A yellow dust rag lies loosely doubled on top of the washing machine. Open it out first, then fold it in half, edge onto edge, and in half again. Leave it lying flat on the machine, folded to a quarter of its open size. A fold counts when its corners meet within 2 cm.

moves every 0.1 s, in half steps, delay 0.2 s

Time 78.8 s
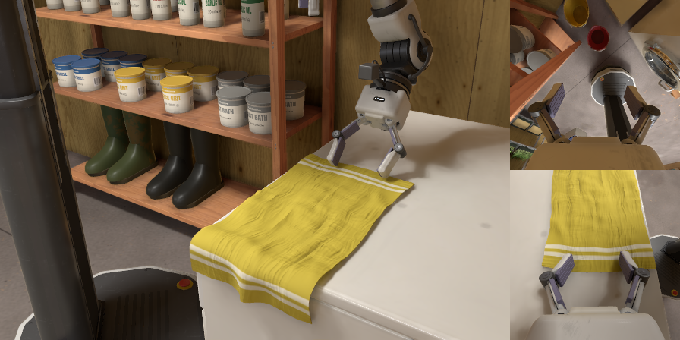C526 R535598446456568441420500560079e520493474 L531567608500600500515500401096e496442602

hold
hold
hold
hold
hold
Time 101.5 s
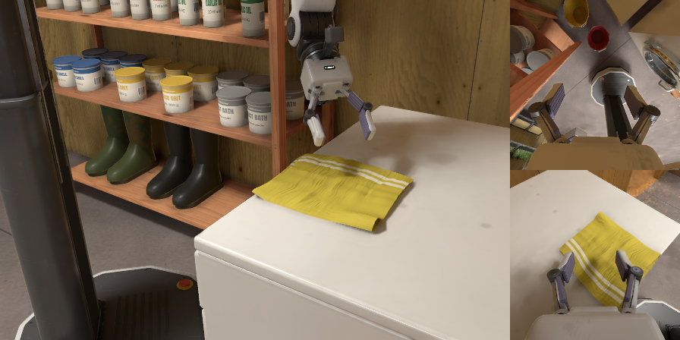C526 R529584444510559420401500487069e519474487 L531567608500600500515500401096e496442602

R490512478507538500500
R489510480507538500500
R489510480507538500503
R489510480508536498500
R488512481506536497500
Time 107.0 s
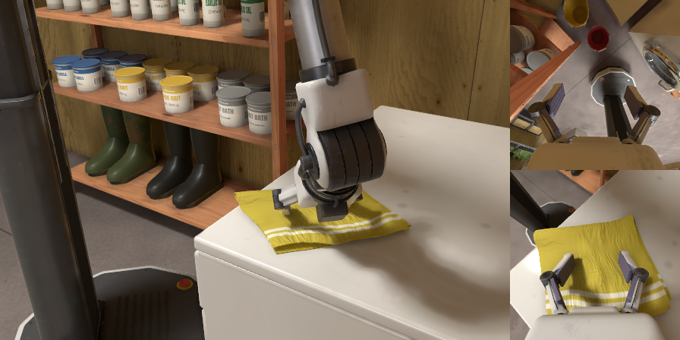C526 R514598417498568573600498504078e495488403 L531567608500600500515500401096e496442602

R477506491500540504500
R477504491500538504500
R477506491500536504500
R477506491500536504500
R478506494500534504500
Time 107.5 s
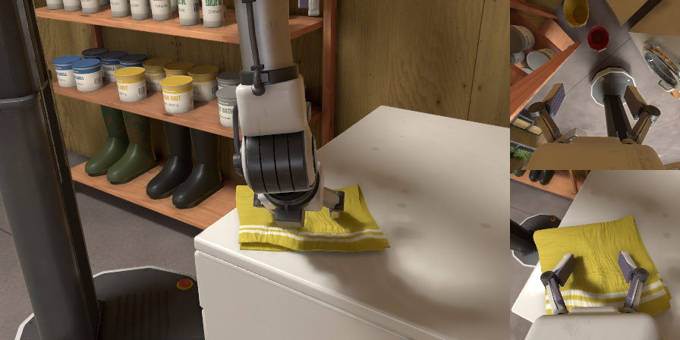C526 R510598415522568570596498472078e487485394 L531567608500600500515500401096e496442602

R478506494500534504500
R478504494500534504500
R478504494500532504500
R480506495500530504500
R483506497500524504500
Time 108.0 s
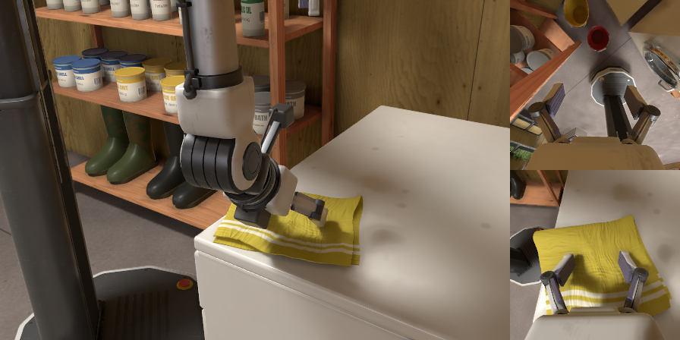C526 R506598412540568561584498446077e478483387 L531567608500600500515500401096e496442602

R485504498500518504500
R490504501501510503500
hold
R496504502
hold
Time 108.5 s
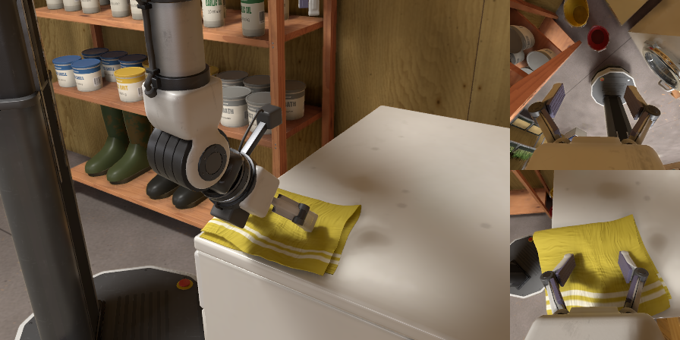C526 R504598412548569555577498436077e474482385 L531567608500600500515500401096e496442602

hold
R494504503502506504500
R492504507502512504500
R488504509501518503500
R486504513500522504500
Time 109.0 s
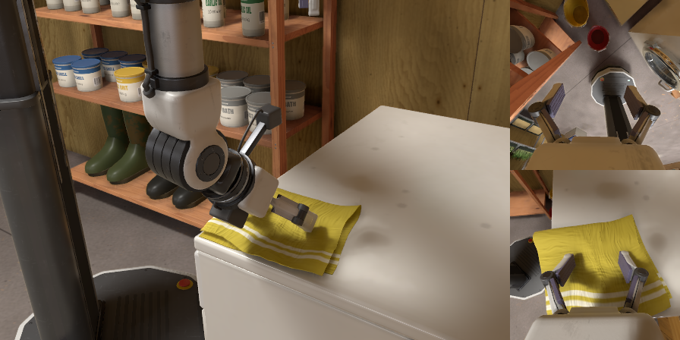C526 R503598412550568553574498433078e473482384 L531567608500600500515500401096e496442602

R485504514501524503500
R488504514502524504500
R489504512502520504500
R491504511502512504500
R492504509502502504500
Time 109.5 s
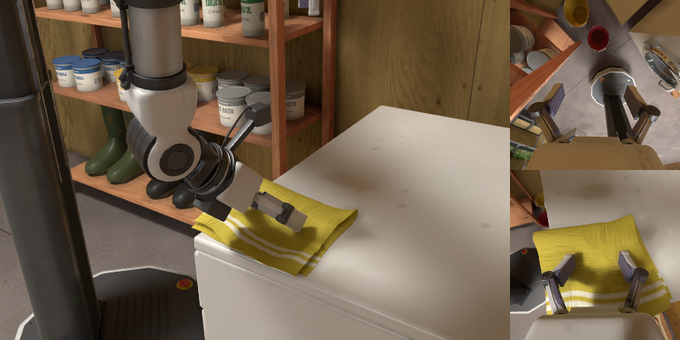C526 R501598413559569543561498421078e471482383 L531567608500600500515500401096e496442602

R494504506502490504500
R495504504502482504500
R497504505502478504500
R499504506502480504500
R499504506501484503500
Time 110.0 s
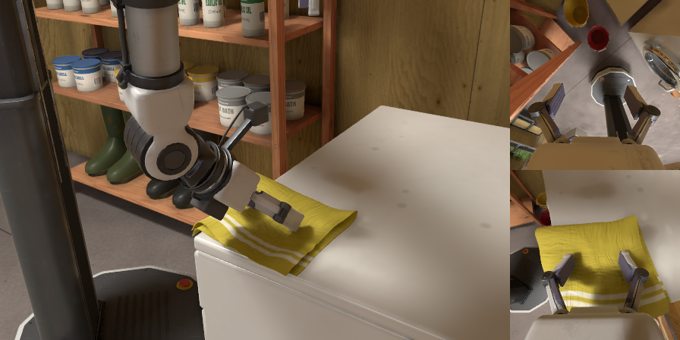C526 R500598414555569547566498425078e471482383 L531567607500600500515500401096e496442602

R497504505501490503500
hold
hold
hold
hold
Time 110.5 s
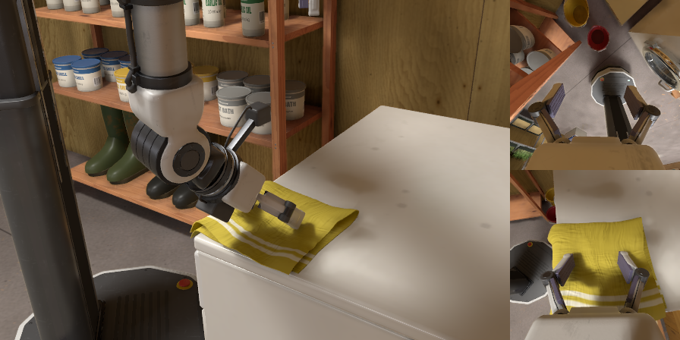C526 R500598414551569551571499430078e471482383 L531567608500600500515500401096e496442602

hold
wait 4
R501504503502492501500
R502504501501488503500
R502504501501484503500
R502504501499486502500
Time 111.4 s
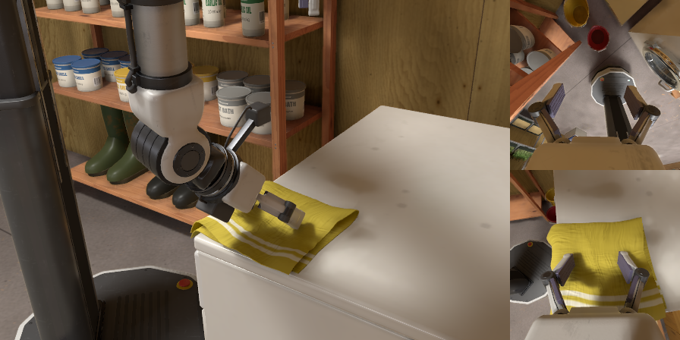C526 R501598414549569553574499432078e472482384 L531567608500600500515500401096e496442602

hold
R501504503
hold
hold
R501504505498496499500
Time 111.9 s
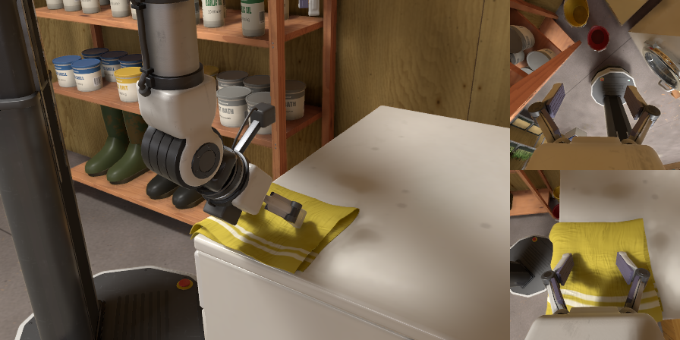C526 R501598414546569556577500436078e473482384 L531567608500600500515500401096e496442602

R504504509
R506504513498496499500
R506502513501496498496
R504494509505498496509
R500484507509500492507
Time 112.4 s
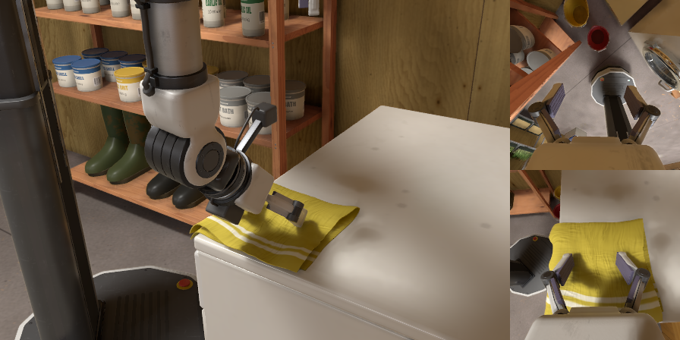C526 R502598415545569557578500438077e474482385 L531567607500600500515500401096e496442602

R498472503517502487500
R492464502521502484506
R485462503518498478500
R479466509513492470500
R473474510508486466500
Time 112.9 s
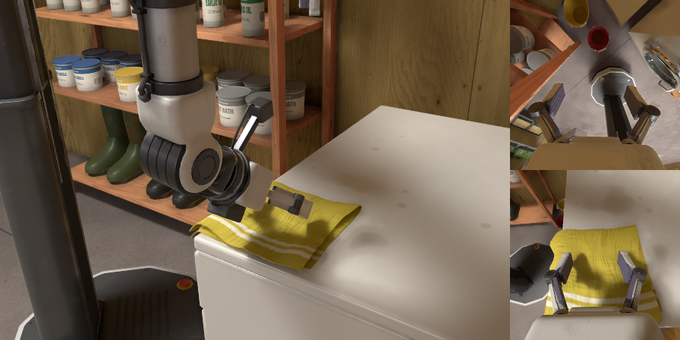C526 R502593415551558563578500437075e471483383 L531567607500600500515500401096e496442603

R470480512504484465500
R469486514498482464500
R468488511491484464497
R467490509488484465500
R467492509488486465500
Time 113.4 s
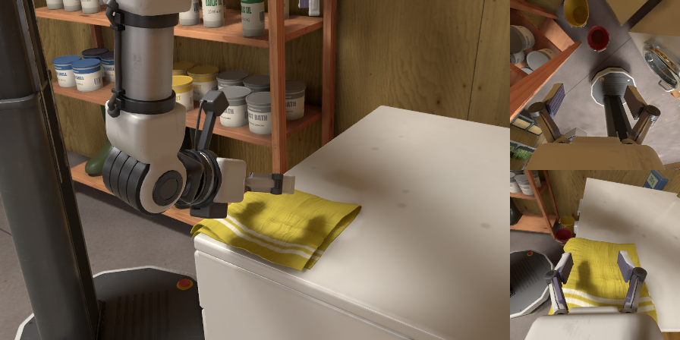C526 R496588417557541571582477447075e473488385 L531567607500600500515500401096e496442603

R470494508488486465500
R473494507485486466500
R473494507485486466500
R473496507485488466500
R471496506485488466500
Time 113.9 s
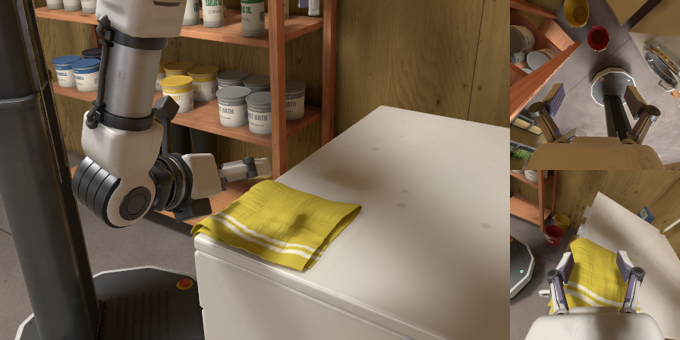C526 R488586419559532574575445463072e474493387 L531567607500600500515500401096e496442603

R472496505485488466497
R474498506485486466500
R474498506485488466500
R474498506483488465500
R474496506485488466500
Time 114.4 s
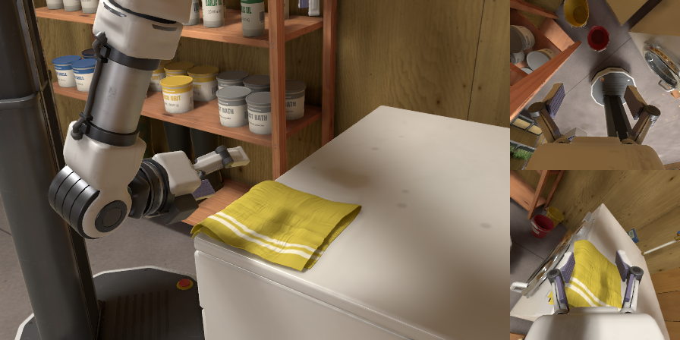C526 R481586420560525576558421480069e476500390 L531567607500600500515500401096e496442603

R474496506485488466500
R473496507485488466500
R475496507486490464497
R474498506486490464500
R475498507487490467500
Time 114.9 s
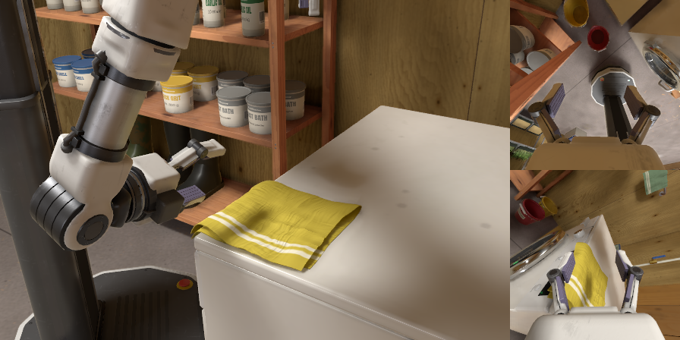C526 R475586421558518579534406497068e476506392 L531567607500600500515500401096e496442603

R478498506488492472500
R484498504491494479500
R486498504495496485500
hold
R496498502499498497500
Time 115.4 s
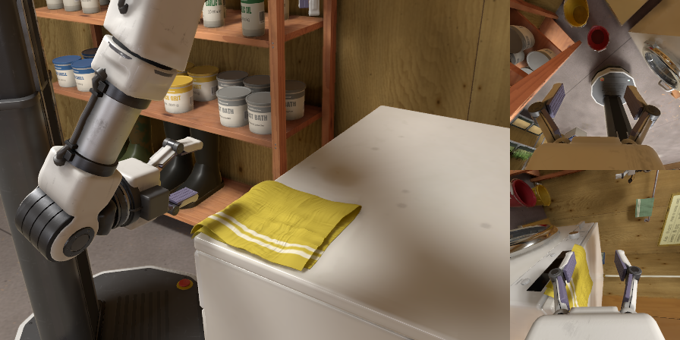C526 R471586422557513581513401507066e476511395 L531567607500600500515500401096e496442603

hold
hold
R497498501
hold
R497502501 L497504501
R497516501e500516500 L497516501e501522498
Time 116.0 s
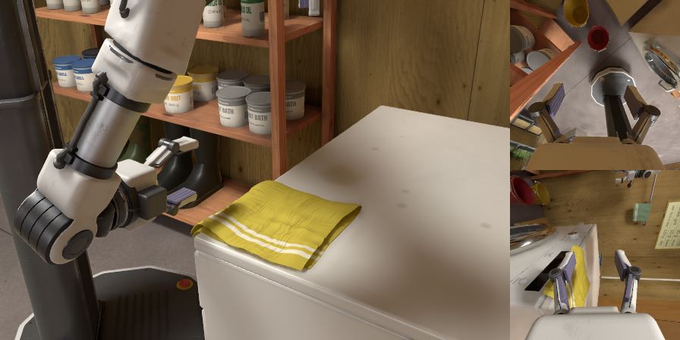C526 R471586422556513582511401508066e476511395 L531567607500600500515500401096e496442602

R499534502e501534498 L497534501e501540498
R499548502e502548501 L499550502e501554498
R499554502e503556506 L499554502e504558500
R497556501e502560508 L498556503e504558500
R496548502e502550501 L496548502e502552501
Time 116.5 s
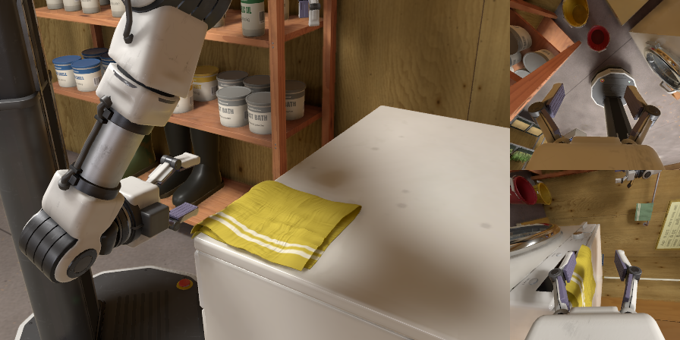C526 R471595422556513582511401508066e476521395 L531577607500600500515500401096e497451602

R496532502e499528490 L496532502e498538499
L497514501
L497502501
hold
R499500502
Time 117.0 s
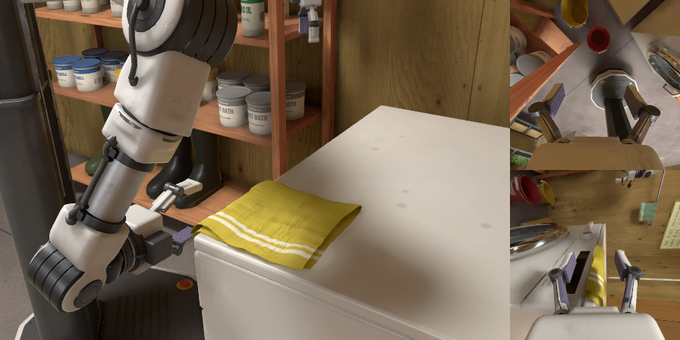C526 R471602422556513582511401508066e476528394 L531583607500600500515500401096e496458602

hold
hold
R511500502499502497500
R523500504499502495500
R532502505499502495500
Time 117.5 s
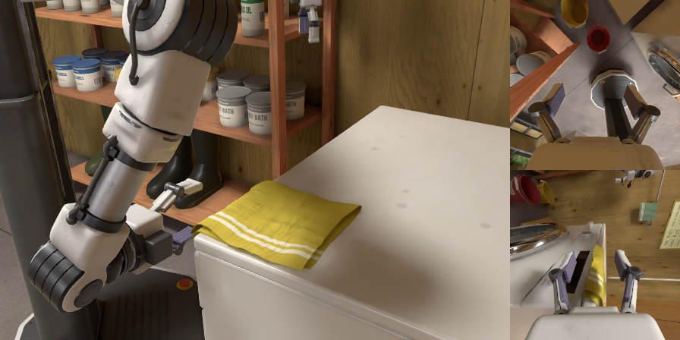C526 R471602422557513582511401508066e476528395 L531584607500600500515500401096e496459602

R535502504499502495500
R532502505499504495500
R526500503500504496478
R513498498
R500496496499500497461
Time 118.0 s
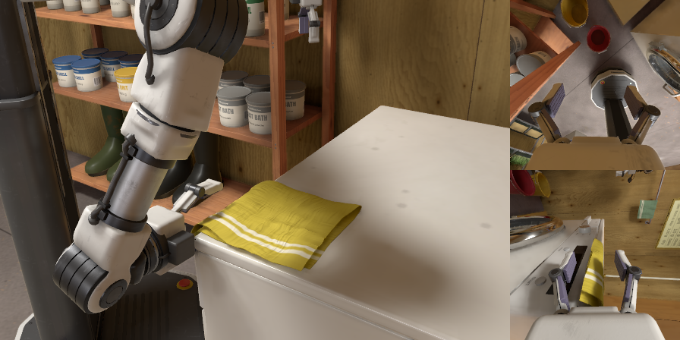C526 R480603423559511580506401509065e479528397 L531584607500600500515500401096e496459602

R493496496
R491494499500500500484
R492492502
R493490505500500500485
R494492506
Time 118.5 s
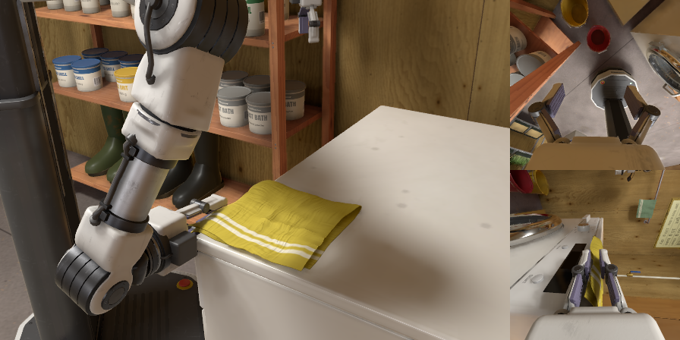C526 R479602422559510580506401508010e479527396 L531584607500600500515500401096e496459602

R497494505
hold
R499496502
R497496501
hold
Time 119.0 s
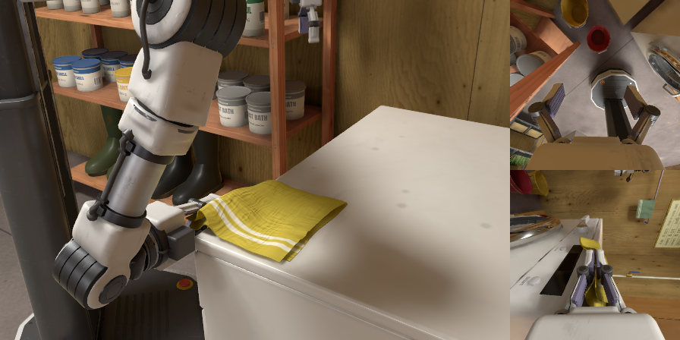C526 R479601423559510580506401509002e479526395 L531584607500600500515500401096e496459602

hold
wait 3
R498498503
hold
hold
hold
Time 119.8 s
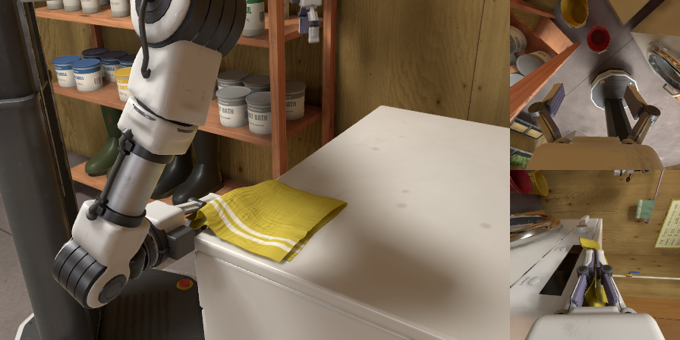C526 R479601423559510580506401509002e479526395 L531584607500600500515500401096e496459602

R499494502504502505500
R499490502509502512500
R500486500514504520500
R501482498518504524500
R501480498522504526500
R502478497525504528500
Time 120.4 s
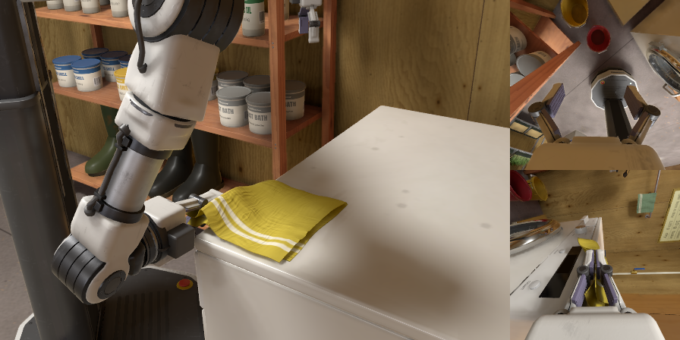C526 R479598423560510580517402499002e478523393 L531584607500600500515500401096e496459602

R504478498524504530500
R505478496524502530500
R506478497524502530500
R507476495524502530500
R507476495524504530500
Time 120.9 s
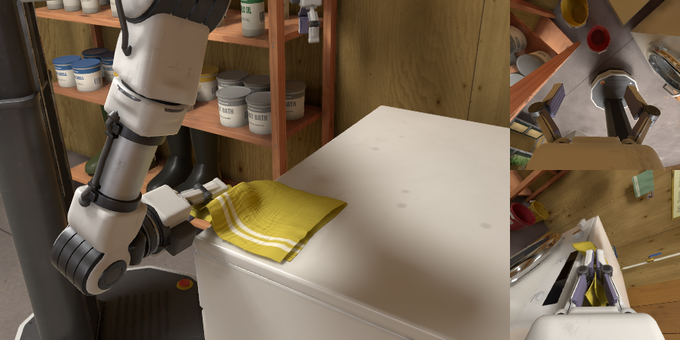C526 R481593422560508580541411478002e475517389 L531584607500600500515500401096e496459602

R508476493524504530500
R511476493526502531500
R514476492527502529500
R514478492526502531500
R515480490526504531500
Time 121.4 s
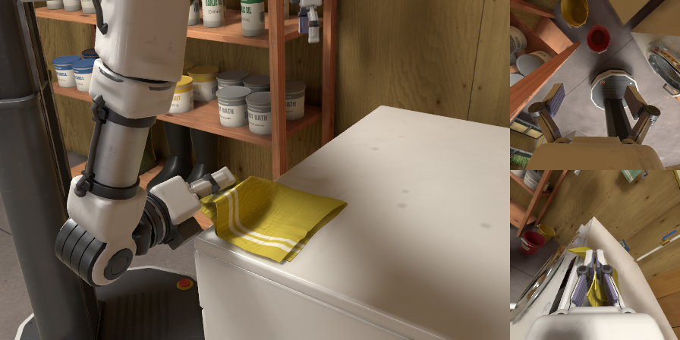C526 R484588420560506580561432460002e471510385 L531584607500600500515500401096e496459603

R518480489528504532500
R519482490526504531500
R520486489526504531500
R521490487526504531500
R524494486526506531500
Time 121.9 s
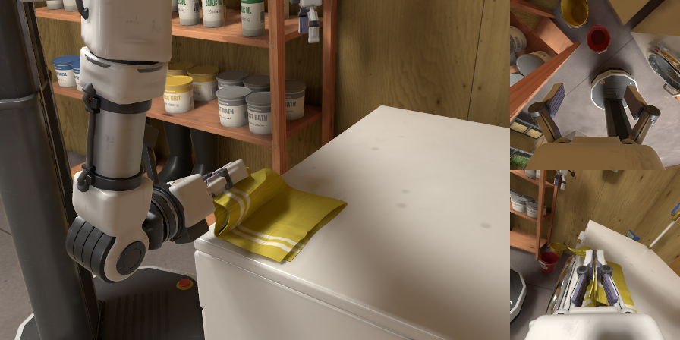C526 R489584416561503579575465444002e467505382 L531584607500600500515500401096e496459603

R527494486524506530500
R529496482524508530500
R527498481522508529500
R527500481522508529500
R527500481521508528500
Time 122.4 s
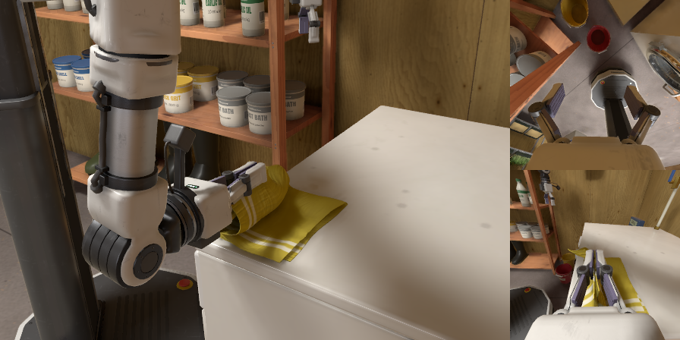C526 R496584412564503577577495436002e469505383 L531584607500600500515500401096e496459603

R524504482519508527500
R522506483516508523500
R518506485512506519500
R513504489508506514500
R505502496505504507500
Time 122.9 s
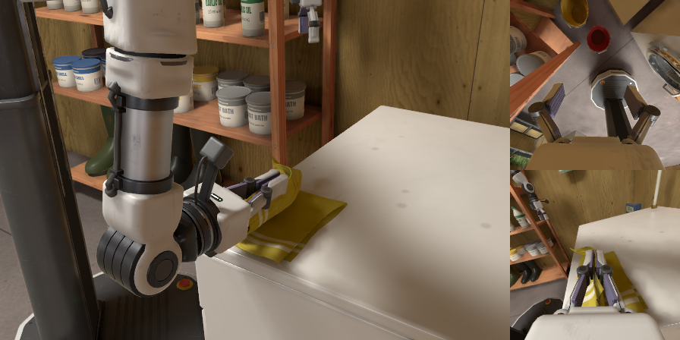C526 R502585407567504574572521433002e472506385 L531584607500600500515500401096e496459603

R500500500502502504500
hold
hold
hold
R500496500504502505500
R501496498508502509500
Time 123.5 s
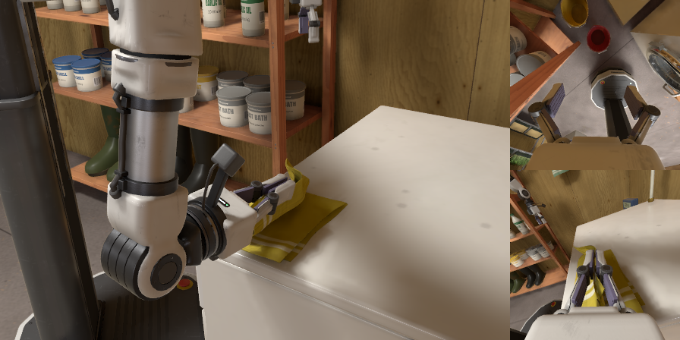C526 R503586406568505573570525433002e472507385 L531584607500600500515500401096e496459603

R502498497514504515500
R502498497518508520500
R505498496523510525500
R506498494524508526500
R506498494526508527500
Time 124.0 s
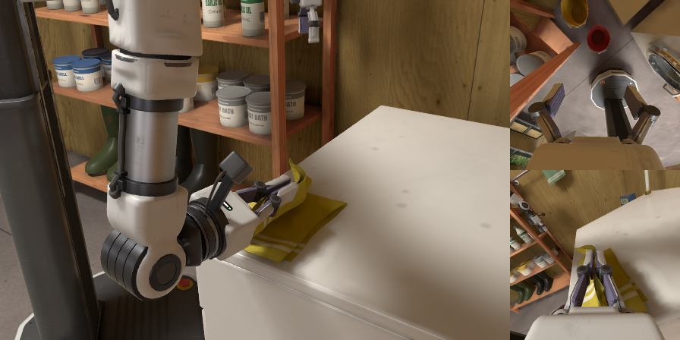C526 R504586405571505570562543434002e472507385 L531584607500600500515500401096e496459603

R505500496526508527500
R505500496528508528500
R503500495527506525500
R503500495527506525500
R504502493527506525500
